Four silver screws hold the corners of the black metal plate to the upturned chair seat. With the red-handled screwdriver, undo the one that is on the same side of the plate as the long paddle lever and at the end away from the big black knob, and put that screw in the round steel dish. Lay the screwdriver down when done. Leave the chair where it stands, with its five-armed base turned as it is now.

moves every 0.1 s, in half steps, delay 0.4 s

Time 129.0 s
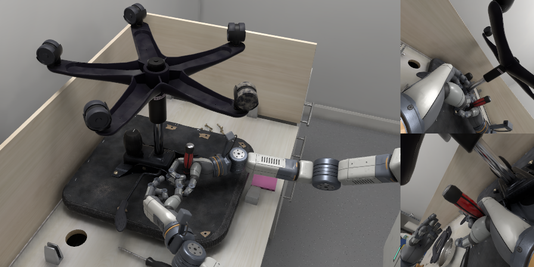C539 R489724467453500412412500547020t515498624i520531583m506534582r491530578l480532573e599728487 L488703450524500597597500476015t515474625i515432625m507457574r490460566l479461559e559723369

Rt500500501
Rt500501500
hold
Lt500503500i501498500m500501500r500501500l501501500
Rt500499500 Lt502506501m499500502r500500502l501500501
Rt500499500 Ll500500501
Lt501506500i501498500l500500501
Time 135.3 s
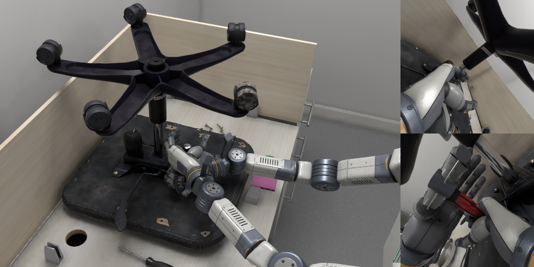C539 R488724466453500412412500547021t515497625i520531583m506534582r491530578l480532573e598728486 L501702495525499597597501475060t515491624i521416625m504415625r488415622l472413609e556708392

Rt500500499
Rt500500499
Rt500501500 Lt500502500i501503500m500502500r499503500l499503501
Rt500500501 Li501501500m499501500r499501501
Lt500502500i501503500m499503499r499503500
Li501503500m500503499r499503500l500503501
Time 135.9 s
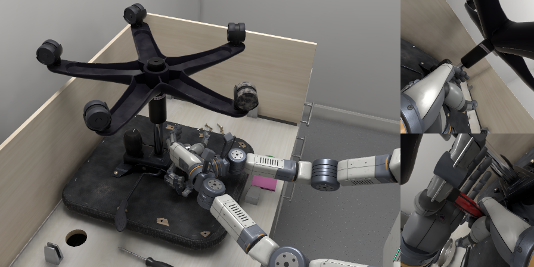C539 R488724466453500412412500547020t515497624i520531583m506534582r491530578l480532573e598728486 L501702497525500597597501475060t515491624i521416625m504415625r488415622l472413609e556708394

Lm501503499l500503501
Li501503500m501503499r499503500l500503501
Li501503500m500503499r499503500l500503501
Li501503500m500503499r499503500l500503500
Rt500499499 Li501503500m500503499r499503500l500503500
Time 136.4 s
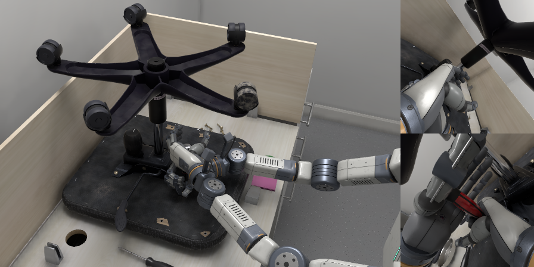C539 R488724466453500412412500547020t515497625i520531583m506534582r491530578l480532573e598728486 L501702497525500597597501475059t515493624i522419625m503418625r487418622l471416610e556708394

Rt500500499 Li501503500m500503499r499503500l500503500
Li501503500m500503499r500503500l500503500
Rt500498500 Li500503499m500503499r500503499l500503500
Rt500499500 Li500503499m500503499r500503499l500503500
Rt500501500 Li500503499m500503499r500503499l500503500
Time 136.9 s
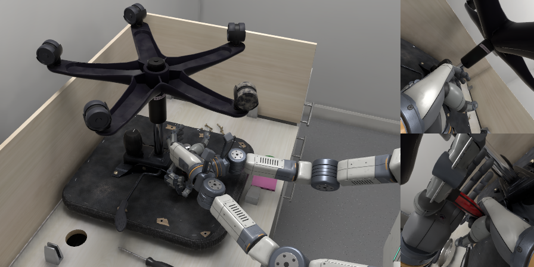C539 R488724466453500412412500547021t515497625i520531583m506534582r491530578l480532573e598728486 L501702497525500597597501475054t515493624i524424625m504423623r485422622l471422611e556708394

Li499501500m499502500r501501500l500503500
Rt500501500 Li499503499m500503499r501503499l500503500
Li499503499m500503499r500503499l500503500
Li500503499m501503499r500503499l500503500
Li500503499m501503499r500503499l500503500
Li500503499m500503499r501503499l500503500
Li500503499m500503499r500503499l500503500
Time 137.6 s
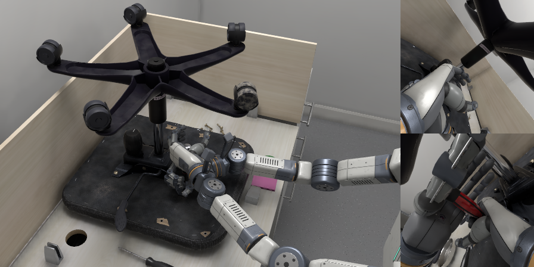C539 R488724466453500412412500547020t515498624i520531583m506534582r491530578l480532573e598728486 L501702497525500597597501475048t515493624i523430624m504430621r486429620l471429611e556708394

Li500503499m500503499r500503499l500503500
Li500503499m500503499r500503499l500503500
Li500503499m500503499r501503499l500503500
Li499503499m500503499r501503499l500503500
Li499503499m500503499r501503499l501503500
Li499503499m500503499r500503499l501503500
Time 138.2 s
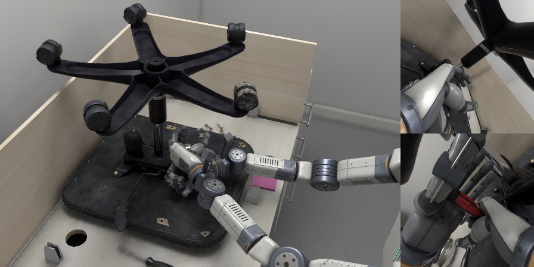C539 R488724466453500412412500547020t515498624i520531583m506534582r491530578l480532573e598728486 L501702497525500597597501475042t515493624i523435622m504435619r486434619l471434611e556708394

Li499511495m500510494r501511495l504510497
Li499511495m501510494r501511495l504510497
Li499511495m501510494r502510495l504510497
Li499510494m501509493r502510494l504509496
Li499510493m500509492r501509493l504509496
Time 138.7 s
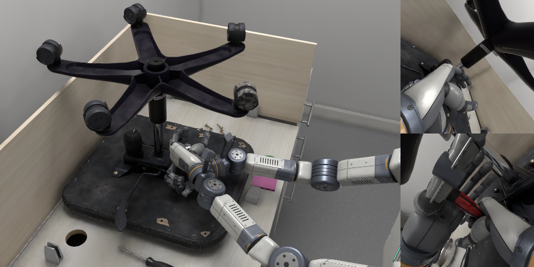C539 R488724466453500412412500547020t515498624i520531583m506534582r491530578l480532573e598728486 L501702497525500597597501475036t515493624i522442620m504441617r487440616l472440611e556708394

Li499510493m500508492r501509493l504509495
Li499509492m499508492r501508493l504509495
Li500509492m501507492r502508492l502502497
Li499507493m500507491r501508492l503505496
Li499504494m501506491r501507492l503504496
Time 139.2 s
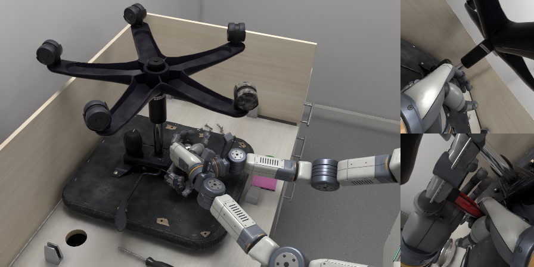C539 R488724466453500412412500547020t515498624i520531583m506534582r491530578l480532573e598728486 L501702497525500597597501475020t515493624i520459609m505457605r489457606l478456604e556708394

Lt500501500m500505491r501506491l503504495
Li500501496m500504491r501506491l502502497
Li500501496m500502493r501505491l502501497
Li500501496m500501495r500503493l502501497
Rt500496499 Lt500499500i500500496m500499496r500501494l502501497
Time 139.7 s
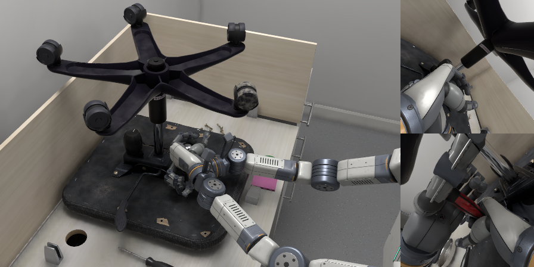C539 R488724466453500412412500547020t515498624i520531583m506534582r491530578l480532573e598728486 L501702497525500597597501475010t515493624i519469599m506467591r491468594l481465598e556708394

Rt503496499 Li500500496m500499496r500500495l502501497
Rt501498500 Li500500496m500499496r500500496l502501497
Rt499502500 Li500500496m500499496r500500496l502501497
Rt498503501 Li500500496m500498497r500500496l502501497
Li500500496m500498497r500499496l502500497
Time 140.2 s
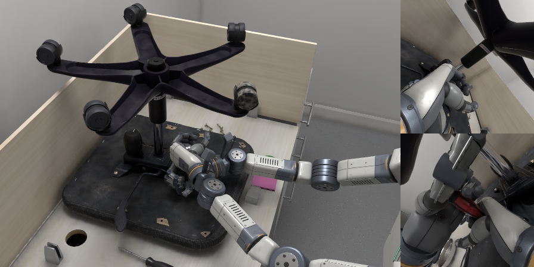C539 R488724466453500412412500547022t515496624i520531583m506534582r491530578l480532573e598728486 L501702497525500597597501475009t515494624i519470593m506468583r492472584l481467593e556708394

Rt499497500 Li500500496r500499496l503500497
Rt501495499 Li500499497r499499497l503500497
Rt503496499 Li500499497r499499497l503500496
Rt503500500 Li500499497r499499497
Rt500502500 Li500499497r500498497l502500497
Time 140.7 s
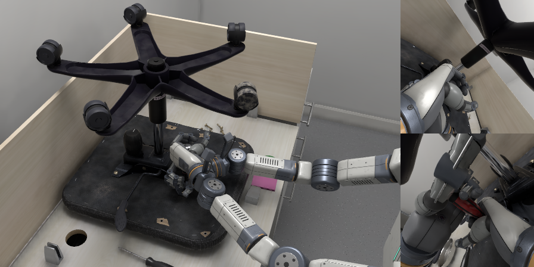C539 R488724466453500412412500547022t515496624i520531583m506534582r491530578l480532573e598728486 L501702497525500597597501475010t515493624i519470586m506466577r492471577l481469588e556708394

Rt496497499 Li500499497r500498497l502500496
Rt496497499 Li500499497l501501496
Rt498501500 Li500499497l501501496
Rt501507501 Li500499497l502500496
Li500499497
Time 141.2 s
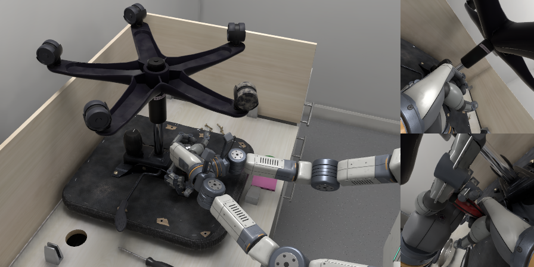C539 R488724466453500412412500547024t516494624i520531583m506534582r491530578l480532573e598728486 L501702497525500597597501475011t515493624i519468582m506466576r491469573l482470584e556708394

Rt501501500 Ll502499497
Rt500500501 Ll501499497
Rt500501500 Ll501500497
Rt501503501i501525534m499526534r497527535l497513527 Ll501500496
Rt501494499i502559544m498566543r495569545l493550538
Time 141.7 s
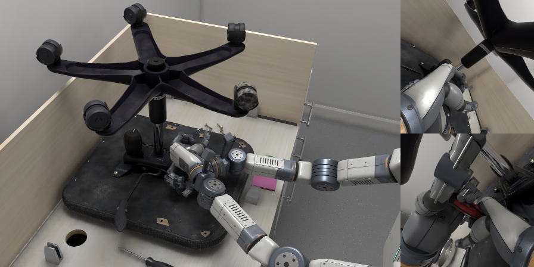C539 R488724466453500412412500547021t515497624i520531583m506534582r491530578l480532573e598728486 L501702497525500597597501475012t515493624i519467577m506466576r491468571l482470578e556708394

Rt499491499i501564536r494571537l490569525 Ll502499497
Rt500491498i500551509m499544511r500546510l494553505 Ll502499497
Ri500524497m500517500r501515498l498528492 Ll501499497
Rm500509500r502508498l501510495 Ll501499497
Rt502499500m500506499 Ll501499497
Rt500499500 Ll501499497
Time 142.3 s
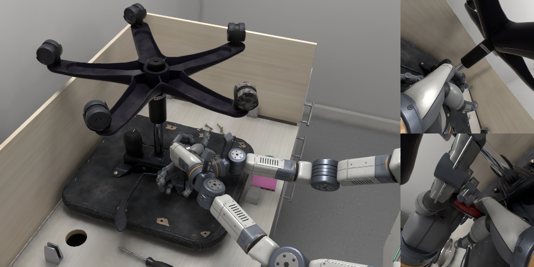C539 R488724466453500412412500547077t515492624i521582628m504586626r486587624l472575611e598728486 L501702497525500597597501475012t515493624i519467576m506466576r491468571l481470574e556708394

Ll501499497
Rt499501500 Ll501499497
R506500510 Ll501499497
R516500529
R525500551 Ll501499497
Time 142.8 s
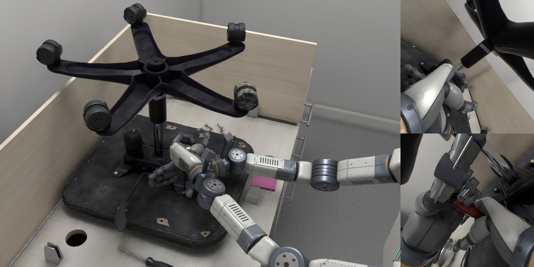C539 R488724466453500412412500547096t516487623i521605624m504606625r488606622l472604602e598728486 L501702497525500597597501475012t515493624i519467576m506466576r491468571l481469570e556708394

R535500568 Ll502499496
R543500576502502500500
R549500578505506497500 Ll502499496
R555500569510512492500e567500564 L500502500
R562498556518518486500e586488579 L498508500500502500500l501499496
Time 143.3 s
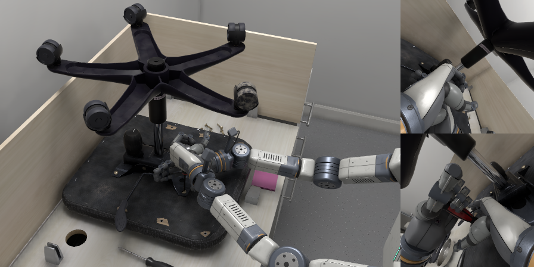C539 R492724474453500412412500547096t515488623i521606624m504606625r488607622l472604602e600729490 L501702497525500597597501475012t515493624i519467576m506466576r491468571l481468567e556708394

R564498542521522482500 L500512500500504500500
R563498538523522483500 L500516498500506500500l500500496
R561498536521520482500 L499520498l499500496
R562498534519522482500 L499522498500504498500
R562498534521522482500 L500520498500504498500l499500498e501500504
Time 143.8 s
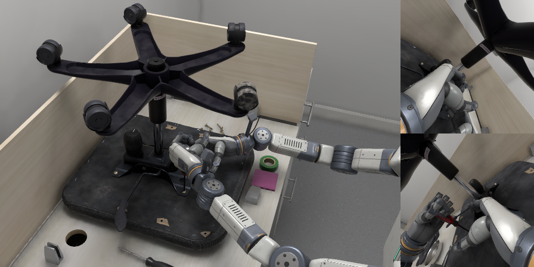C539 R508725493442516420419502559096t515488623i521606624m504606625r488607622l472604602e622727509 L501702497526500597597501474012t515493624i519467576m506466576r491468571l481467566e557708395

R561500536521522482500 L499520496500504498500l500499500
R554500534518522484500 L497518495502504499500l501499501
R543498527515518487500 L499512498l502499503
R526498519510510492500 Ll502499503
Ll502499503
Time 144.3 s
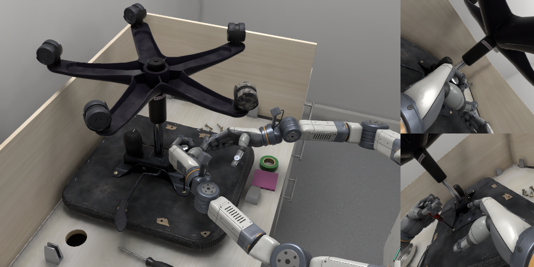C539 R523725502433538436431502573096t515488623i521606624m504606625r488607622l472604602e638716520 L501705497530501595595501470012t515493624i519467576m506466576r491468571l481468564e557708396

R501500502500502498500
Ll501499500
R500500500500500500500 Ll501499499
Ll500500498
Ll499500497
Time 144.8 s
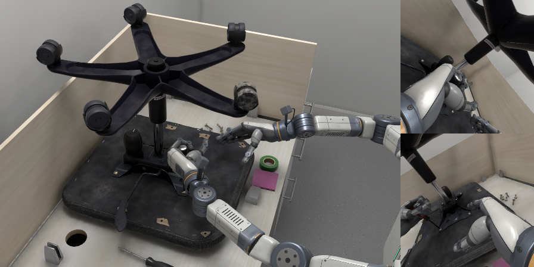C539 R532726507430550448440499580096t515488623i521606624m504606625r488607622l472604602e647712522 L501707496531500595595501469012t515493624i519467576m506466576r491468573l482467567e558708398

hold
Ll499500497
Ll500500498
Ll502500499
Ll503500501
Ll503500502
Ll503500503
Ll503499503
Ll502499502
